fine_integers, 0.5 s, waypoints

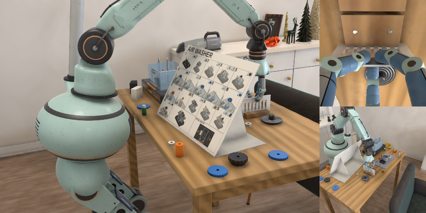R 528 -128 74, 0 0 -100, 87 -49 0, 9, tips 0 -12 147, 11 6 147, -11 7 147. Base. Camera -190 -1205 496, 28 90 -34, 95 -31 -4
52841,-12779,7358,27122,15815,19,902,0,-1209,14695,1080,614,14725,-1121,663,14725,0,0,0

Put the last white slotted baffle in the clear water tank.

52843,-12778,7361,27122,15816,19,0,0,-168,14334,-185,-134,14122,102,-48,14158,-1,1,-1
